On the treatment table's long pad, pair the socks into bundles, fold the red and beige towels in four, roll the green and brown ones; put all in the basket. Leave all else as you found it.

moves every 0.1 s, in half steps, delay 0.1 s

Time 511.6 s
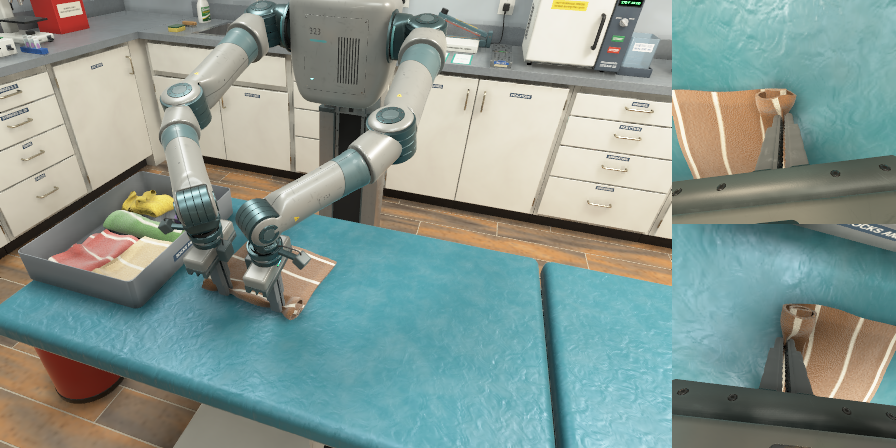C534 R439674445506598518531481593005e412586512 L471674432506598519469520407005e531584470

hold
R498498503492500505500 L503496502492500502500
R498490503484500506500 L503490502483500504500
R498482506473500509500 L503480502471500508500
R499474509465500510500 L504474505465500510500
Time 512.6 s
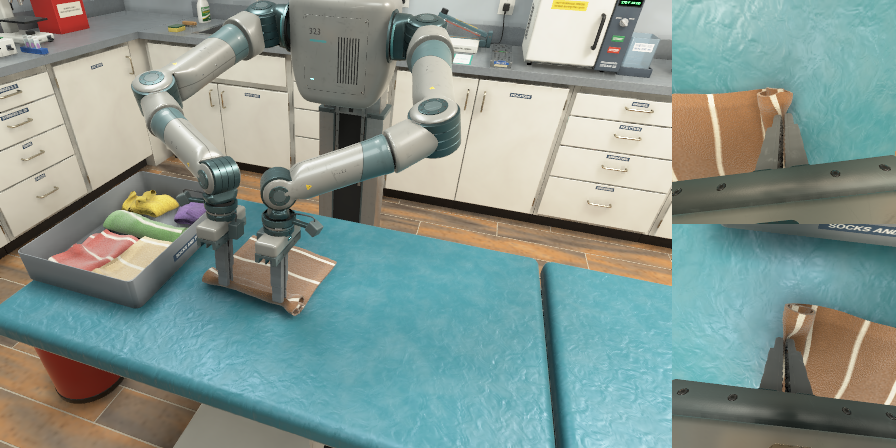C534 R439669446495599487532514594005e393582520 L472668433496599486468485406004e552577465

R509488530456500512500 L509486530458500513500
R510490533456500512500 L510490533458500513500
R510494535458500513500 L512494534457500515500
R510496535457500515500e483526522 L510498535457500515500
R510498535457500515500 L512500536457500515500
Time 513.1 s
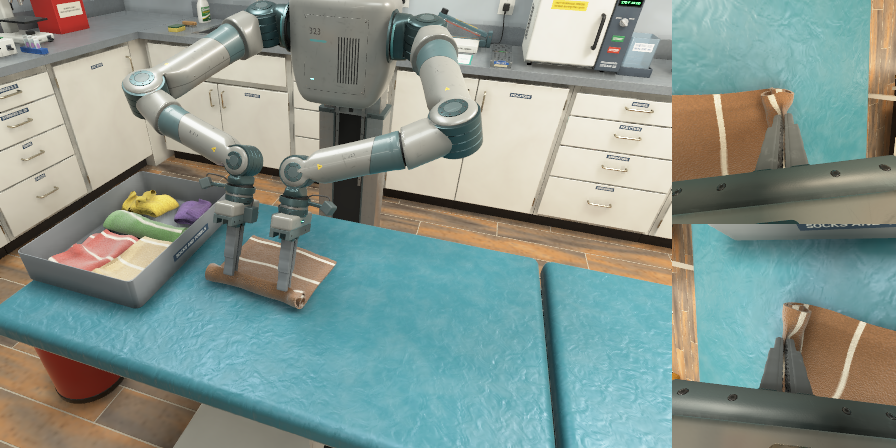C534 R441667453485588456528547584005e383585528 L474666439486588456472453416004e564578464

R512504536457500515500 L510504535457500515500
R512508536456500512500 L511508538457500515500e509556515
R513512539456500512500 L512512536455500514500e502562518
R513512539456500512500 L511514538458500513500
R510514535461500513500 L509516534462500511500
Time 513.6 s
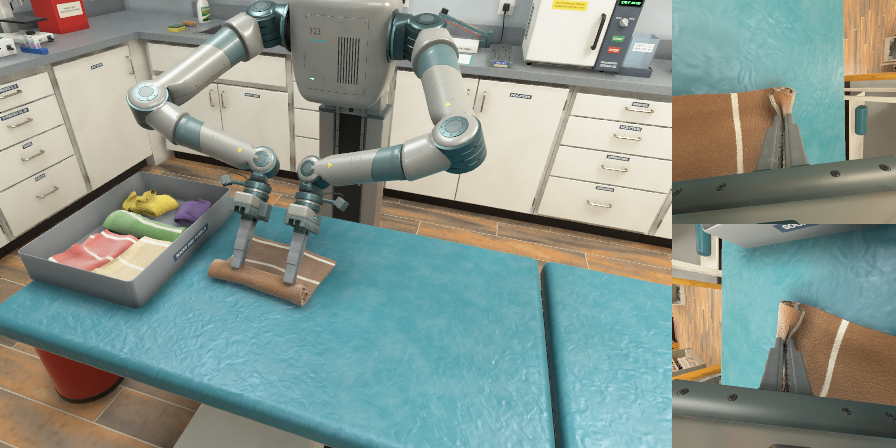C534 R443668459478572435523569569005e383592532 L476668445478572434477431431004e566586467

R510512528469500511500 L509514527469500511500
R507508519480500506500 L505510518478500507500
hold
R501500506496500502500
hold
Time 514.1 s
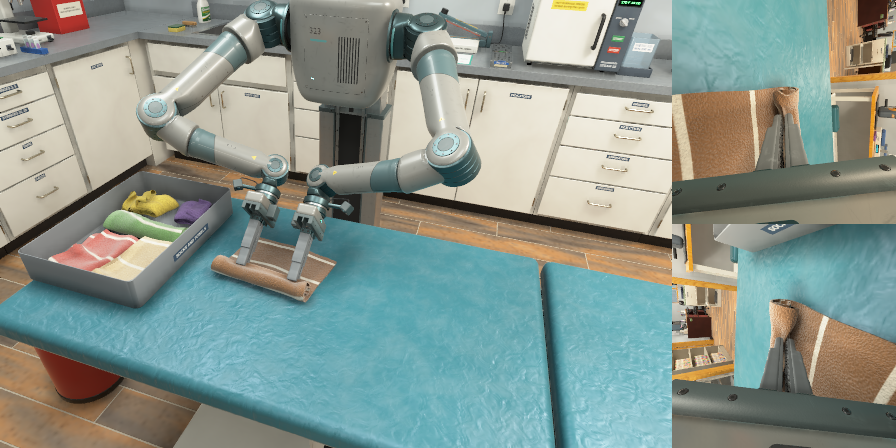C534 R445670463475559423519581556005e385602535 L478670450474559423481419444004e566596470

L499498502
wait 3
R502500508497500501500 L503498507497500501500
R504500512 L504500512
R505502515496500500500 L505500515
R503500509497500501500 L503500509497500501500
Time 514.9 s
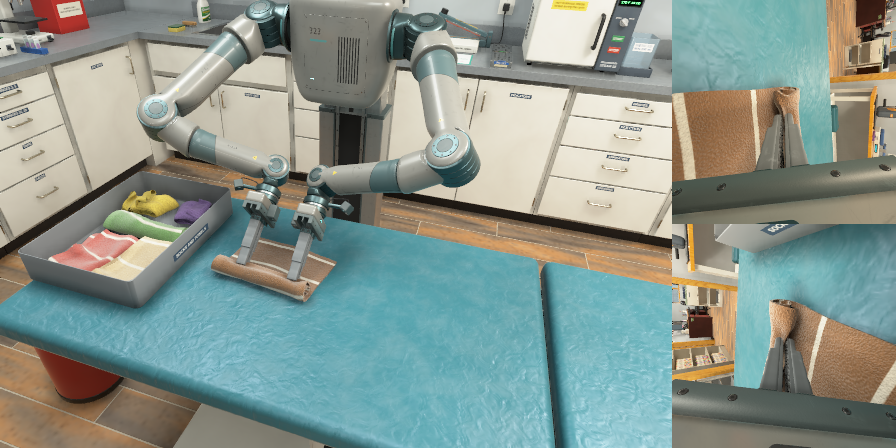C534 R445670464474558423518581555005e385603536 L478670451474558423481419445004e566597471

hold
hold
L501498503
hold
R499498502500500500515 L501498503500500500515
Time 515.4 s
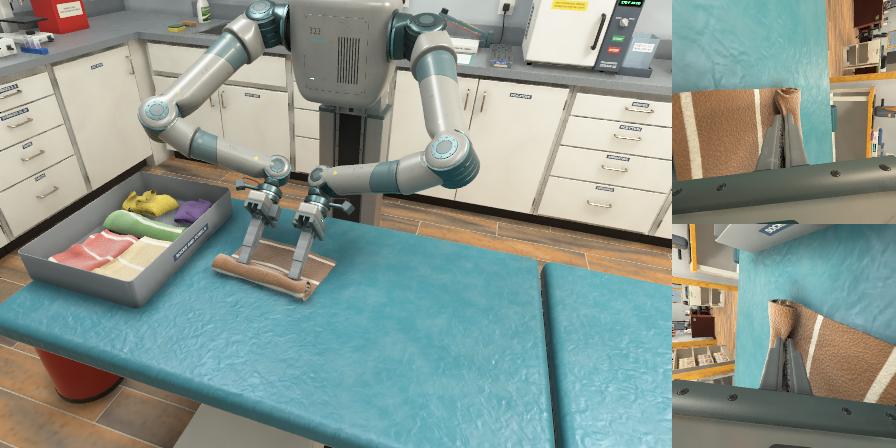C534 R446671465474558422518582555005e385604536 L478670451474557422482418446004e566598471

R501496503 L501496503
R501494503 L501494503
hold
hold
hold
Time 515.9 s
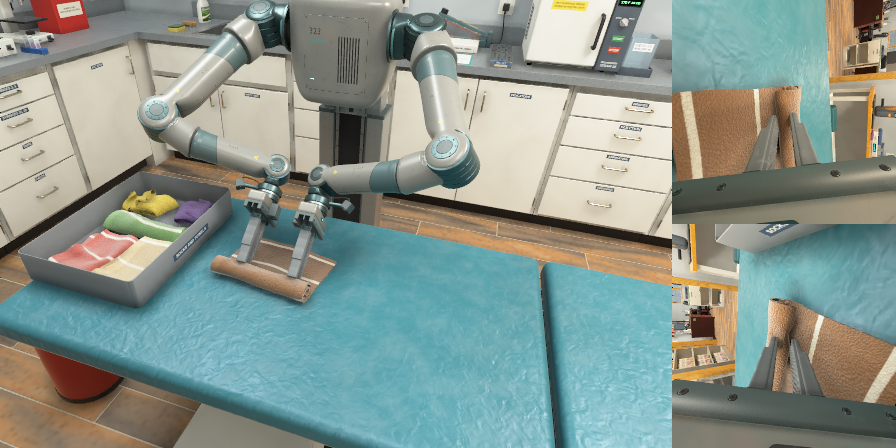C534 R446670465474558422518582555020e385604536 L478670452474557422482418446019e566598471

hold
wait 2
R502498511 L504498512
R506498520 L507498522
R508498529503500499500e501502498 L510498528503500499500e499500502
R511496531506500499500 L510496528506500499500
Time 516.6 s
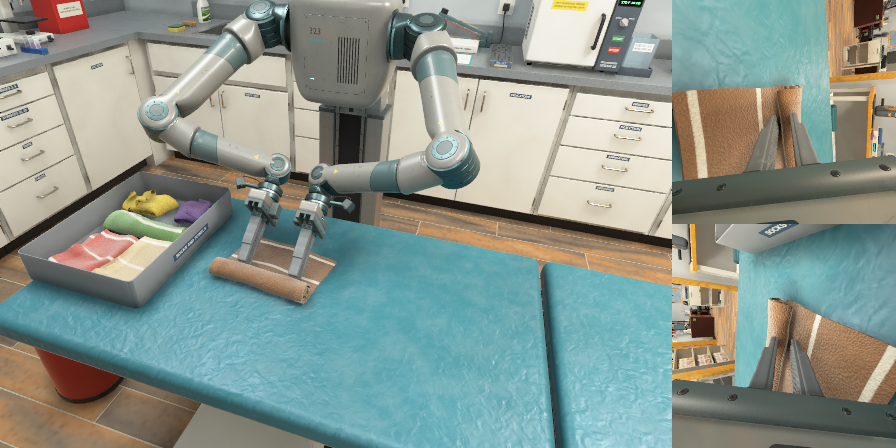C534 R446670468474558423518582555020e385604536 L479670454474558423482418445019e566598471

R509494530508500498500 L509494530509500497500
R510494528511500498500 L508494529512500496500
R507494522509500497500 L506494520
hold
hold
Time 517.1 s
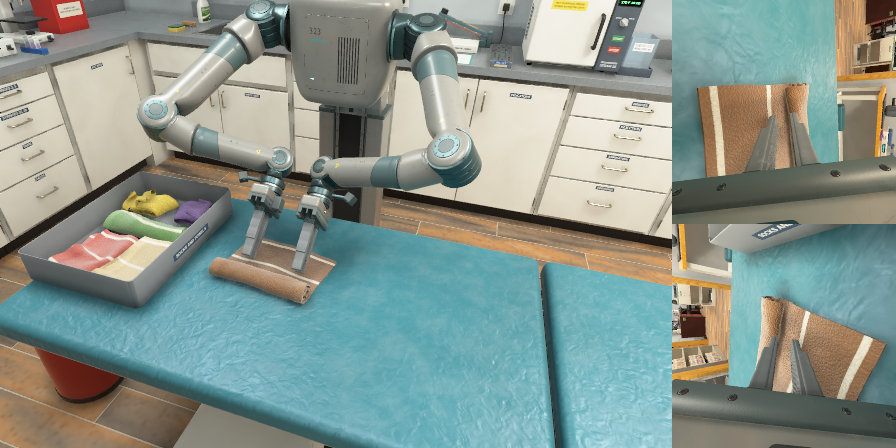C534 R448669472475563426520578559020e385603536 L480669458475563426480422441019e567597470

hold
L501498503
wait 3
R498492499508500498500 L500490500509500497500
R497482498518500495500 L499482497519500493500
R496474495526500493500 L499474494524500492500
